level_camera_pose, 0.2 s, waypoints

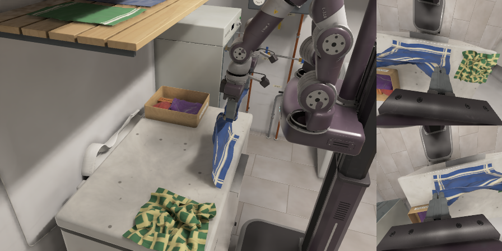R 239 533 1128, -4 100 1, -34 0 -94, 3. L 154 532 898, -4 100 2, -35 0 -94, 2. Base. Camera 812, 1 54 84, 100 -2 0
R560633532496600501466500406003 L538633474496600502465500406002 B500500500

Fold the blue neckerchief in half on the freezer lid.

R552638535492600503466500406001 L531638477492600503465500406000
